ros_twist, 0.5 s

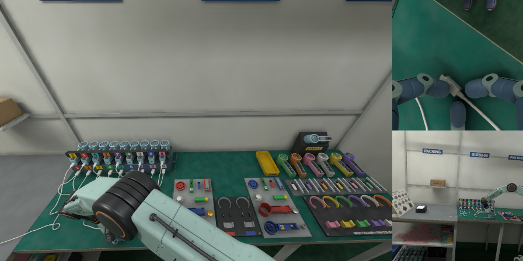R 424 283 7, -20 -47 -86, 34 79 -51, 20, tips 0 -18 133, 16 9 133, -15 9 133. Base. Camera 50 169 731, 71 -38 -59, -47 -88 0

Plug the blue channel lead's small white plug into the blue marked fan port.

twist: {linear: {x: 0.000, y: 0.000, z: -0.004}, angular: {x: 0.00, y: 0.00, z: 0.00}}
gripper: {position: 0.011}
thumb: {thumb_x: 0.000, thumb_y: 0.009, thumb_z: 0.001}
index: {index_x: -0.010, index_y: -0.010, index_z: -0.003}
middle: {middle_x: 0.011, middle_y: -0.009, middle_z: -0.003}
cmd_vel: {linear: {x: 0.000, y: 0.000}, angular: {z: 0.000}}
